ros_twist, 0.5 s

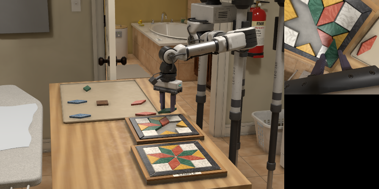R 601 328 70, -1 0 -100, 48 -88 0, 37. Base. Camera 1436 1832 655, -41 -86 -29, -90 43 0

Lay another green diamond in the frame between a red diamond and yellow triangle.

twist: {linear: {x: 0.010, y: 0.096, z: -0.037}, angular: {x: -0.01, y: 0.00, z: 0.08}}
gripper: {position: 0.031}
cmd_vel: {linear: {x: 0.000, y: 0.000}, angular: {z: 0.000}}
